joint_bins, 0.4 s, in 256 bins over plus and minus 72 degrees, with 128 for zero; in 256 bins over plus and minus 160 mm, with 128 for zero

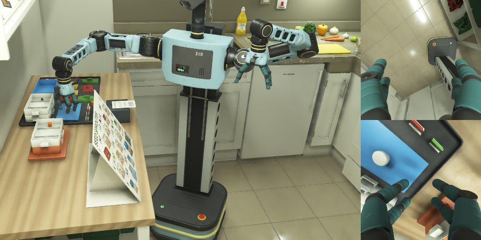R joints 107 96 -112 98 -93 86 115, 373 -528 86, 0 0 -100, 39 92 0, 38, tips 19 -27 131, 19 27 131, -19 27 131, -19 -27 131. L joints 34 111 7 132 -47 107 -51, 257 309 326, 0 0 -100, -8 -100 0, 112, tips 19 66 131, 19 -66 131, -19 -66 131, -19 66 131. Torso joints 703. Base. Camera 1707 457 927, -83 -26 -49, -32 95 4

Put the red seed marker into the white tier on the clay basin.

128 128 128 128 128 128 128 88 128 128 128 128 128 128 128 128 128 128 128 128 128 128 129 128 129 128 128 255 128 128 128 128 128 128 128 128 128 128 128 128 128 201 177 107
